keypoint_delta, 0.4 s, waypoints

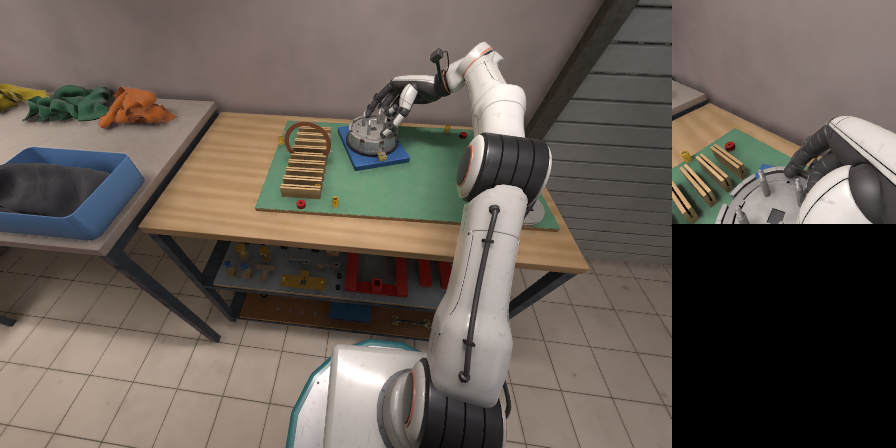R 127 453 761, -63 74 -24, -33 3 94, 65, tips 21 8 176, 21 127 178, 9 62 105, -14 57 94, -30 55 85. Base. Head 5 52. Camera 1313, 0 78 62, 100 0 0

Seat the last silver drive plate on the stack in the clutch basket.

R498500505502500507505500476t500500500i500490501m500500500r500500500l500500500 B500500500
